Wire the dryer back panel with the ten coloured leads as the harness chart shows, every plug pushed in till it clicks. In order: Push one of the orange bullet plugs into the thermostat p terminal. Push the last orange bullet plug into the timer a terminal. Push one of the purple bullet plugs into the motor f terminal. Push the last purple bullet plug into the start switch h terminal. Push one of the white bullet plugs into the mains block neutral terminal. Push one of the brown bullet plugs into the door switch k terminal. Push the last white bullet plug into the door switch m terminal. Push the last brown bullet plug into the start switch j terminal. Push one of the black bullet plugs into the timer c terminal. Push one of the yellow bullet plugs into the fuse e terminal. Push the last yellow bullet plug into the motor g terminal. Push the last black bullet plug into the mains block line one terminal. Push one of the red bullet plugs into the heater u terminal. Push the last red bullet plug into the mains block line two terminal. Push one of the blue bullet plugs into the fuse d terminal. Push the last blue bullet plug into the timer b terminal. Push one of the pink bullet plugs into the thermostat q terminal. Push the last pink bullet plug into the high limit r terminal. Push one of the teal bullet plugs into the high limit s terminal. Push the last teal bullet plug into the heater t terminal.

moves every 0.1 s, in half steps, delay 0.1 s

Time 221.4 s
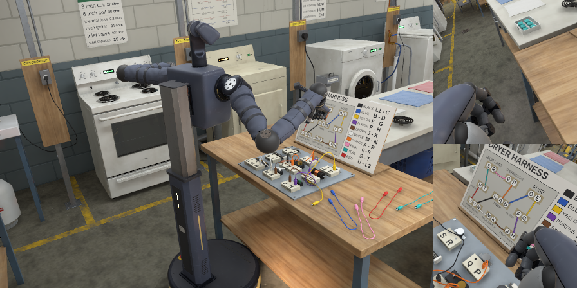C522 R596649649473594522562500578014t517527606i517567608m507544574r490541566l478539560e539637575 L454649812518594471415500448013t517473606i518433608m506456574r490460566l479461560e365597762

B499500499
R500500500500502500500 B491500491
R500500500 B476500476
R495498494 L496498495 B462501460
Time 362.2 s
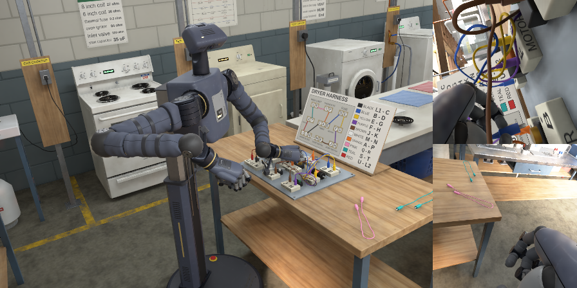C522 R504648512507594533598500482013t517527606i517567608m506544574r490540566l478539560e403608526 L585699663547545576414504551000t518465606i519444608m507454562r490457555l478458550e543669718

hold
Ll500500501
hold
hold
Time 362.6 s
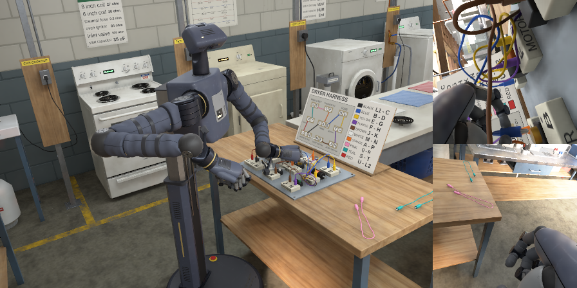C522 R504648512507594533598500482013t517527606i517567608m506544574r490540566l478539560e403608526 L585699663547545575414504551001t516465607i523445608m507454562r490456555l478458551e543669718

L506508501499500498500
L512514499e487508499
L510518497499500498500t503487493m500501501e482512498
L506518498e483510497
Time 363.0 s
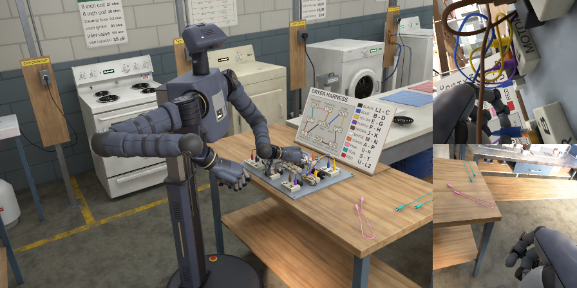C522 R504648512507594533598500482013t517527606i517567608m506544574r490540566l478539560e403608526 L587702662548545575414505551000t516465607i523445608m507455562r490456555l477458551e541670718

L503510498499500498500
hold
hold
hold
L498504501
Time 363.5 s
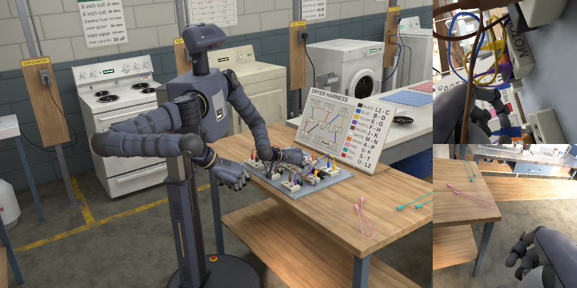C522 R504648512507594533598500482013t517527606i517567608m506544574r490540566l478539560e403608526 L587703662548545575414506551000t516465607i523445608m507455563r490456555l477458551e540671718

L498508501e486508501
L498508501e478512501
L500506500e483510500
L500506500
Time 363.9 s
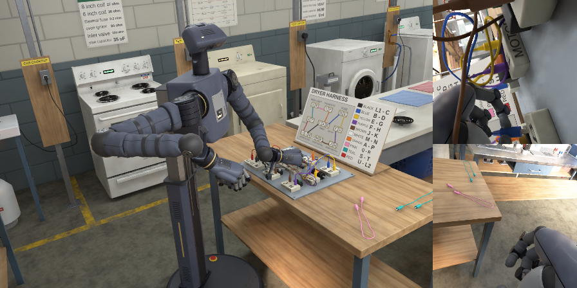C522 R504648512507594533598500482013t517527606i517567608m506544574r490540566l478539560e403608526 L587705662548545575414506551000t516465607i523445608m507455563r490456555l477458551e537672718

L500508500
Lt504487492i498512492r500500501
Lt505484491i499514491
Lt506482489i500516489l501501500
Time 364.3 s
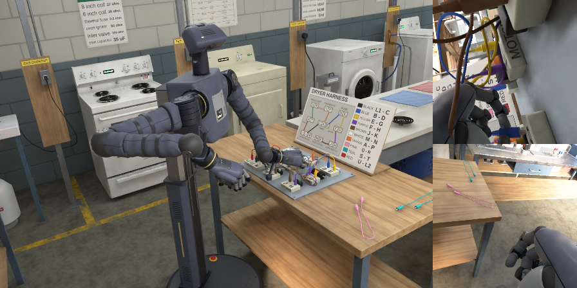C522 R504648512507594533598500482013t517527606i517567608m506544574r490540566l478539560e403608526 L587706662548545575414506551000t514465606i521445608m507455563r490456556l477458551e537673718

Lt506479487i503519487
Lt507477485i505521484
Lt507476483i505522482
hold
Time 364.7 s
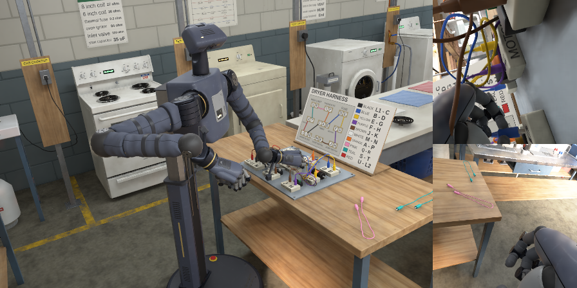C522 R504648512507594533598500482013t517527606i517567608m506544574r490540566l478539560e403608526 L587706662548545575414506551000t514465606i519445608m507455563r490456556l478458551e536673718

hold
L500502500
L494502499
L492502499
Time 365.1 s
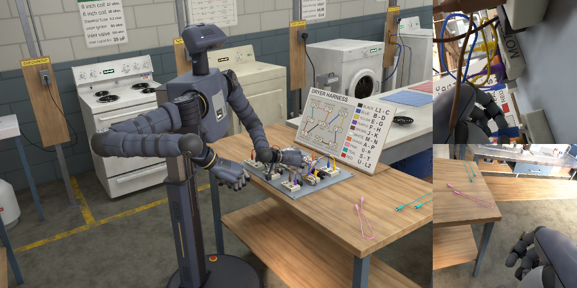C522 R504648512507594533598499482013t517527606i517567608m506544574r490540566l478539560e403608526 L587706662548545575414506551000t514464606i519445608m507455563r490456556l478458551e536673718

L492504499t507475483i505523483e484508499
L489506498e477510499
L489508498e477510499
L492508499e486508501
